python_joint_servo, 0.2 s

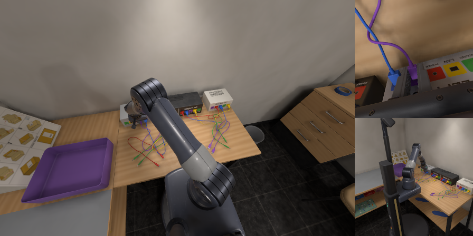R joints -33 62 69 -13 37 39, 571 302 48, 26 1 -97, -7 100 -1, 15. Torso joints 552. Base. Head -12 53. Camera 13 139 770, 59 -12 -79, -20 -98 0
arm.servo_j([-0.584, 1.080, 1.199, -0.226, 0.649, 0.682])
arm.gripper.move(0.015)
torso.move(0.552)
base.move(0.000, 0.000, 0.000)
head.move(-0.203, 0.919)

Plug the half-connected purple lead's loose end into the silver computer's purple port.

arm.servo_j([-0.576, 1.093, 1.173, -0.226, 0.652, 0.672])
arm.gripper.move(0.000)
